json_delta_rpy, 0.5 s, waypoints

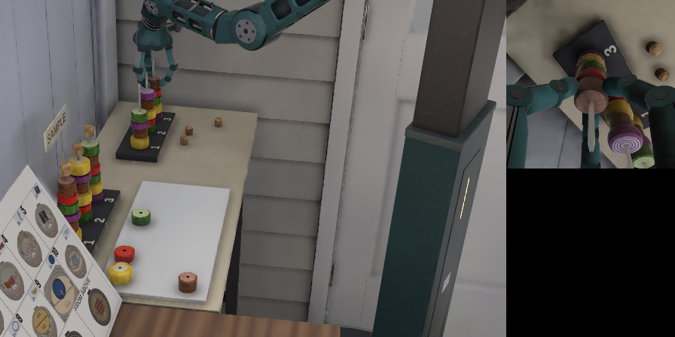R 654 -67 124, 0 0 -100, -80 60 0, 28, tips 0 -23 152, 19 11 152, -19 11 152. Base. Camera -451 1400 894, 42 -77 -48, -86 -51 6

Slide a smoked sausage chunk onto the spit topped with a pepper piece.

{"arm": {"position": {"x": -0.7, "y": -0.6, "z": 13.1}, "grip": 0.22, "thumb": {"thumb_x": 0.0, "thumb_y": -2.7, "thumb_z": 0.3}, "index": {"index_x": 2.5, "index_y": 1.3, "index_z": 0.3}, "middle": {"middle_x": -2.7, "middle_y": 1.4, "middle_z": 0.4}}, "base": {"forward": 0.1, "left": 0.0, "turn_left": 0.0}}
